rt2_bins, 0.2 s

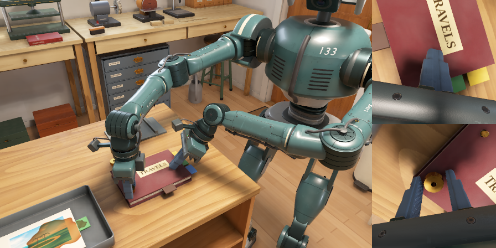R 630 -206 40, 0 0 -100, -76 -65 0, 33. L 481 -183 41, 41 -40 -82, -69 -72 0, 0. Base. Camera 956 269 617, -63 -54 -55, -66 75 1

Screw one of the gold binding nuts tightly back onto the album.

0 128 128 128 127 128 218 178 128 128 128 128 128 128 255 128 128 128
